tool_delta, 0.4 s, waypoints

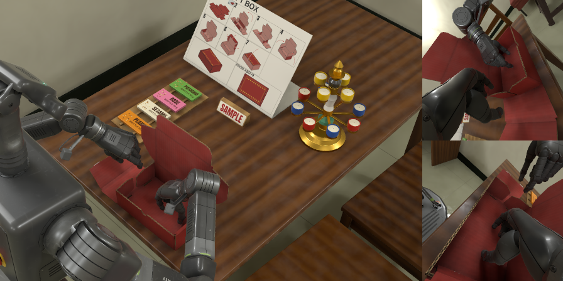R -47 1450 1113, 2 100 -1, -74 3 67, 37, tips 15 11 124, 15 81 124, 7 44 74, -10 41 66, -22 39 60. L -168 1369 1225, 28 93 25, -89 15 43, 31, tips 15 -15 124, 15 -78 125, 6 -44 74, -10 -41 65, -21 -40 58. Base. Camera 1468, 3 72 69, 100 -5 0

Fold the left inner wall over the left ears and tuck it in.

R502497511503501500502t500500500i500504501m500500500r500500500l500500500 L504533495503529462499t500500500i500500500m500500500r500500501l500500501 B500500500
